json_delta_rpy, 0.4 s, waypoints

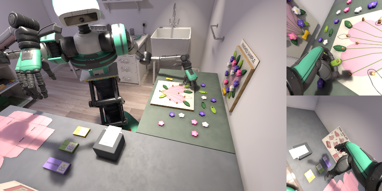R 487 -97 390, 0 0 -100, 100 0 0, 96, tips 15 -12 123, 21 106 124, 4 106 125, -13 107 122, -28 104 102. L 201 656 24, -8 -5 -100, -94 -32 9, 12, tips 18 -28 107, 18 -65 108, 6 -45 63, -10 -42 56, -22 -41 51. Base. Camera 961 198 667, -75 10 -65, 19 98 -7

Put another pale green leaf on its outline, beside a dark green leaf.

{"right": {"position": {"x": 0.2, "y": 0.0, "z": -0.1}}, "left": {"position": {"x": 0.2, "y": 0.0, "z": -5.1}, "grip": 0.00, "thumb": {"thumb_x": -0.3, "thumb_y": -5.2, "thumb_z": -2.7}, "index": {"index_x": 1.2, "index_y": 7.2, "index_z": -3.0}, "middle": {"middle_x": 0.0, "middle_y": -0.1, "middle_z": 0.0}, "ring": {"ring_x": -0.5, "ring_y": 0.5, "ring_z": 0.4}, "little": {"little_x": 0.7, "little_y": 0.8, "little_z": 0.8}}, "base": {"forward": 0.0, "left": -0.1, "turn_left": 0.0}}
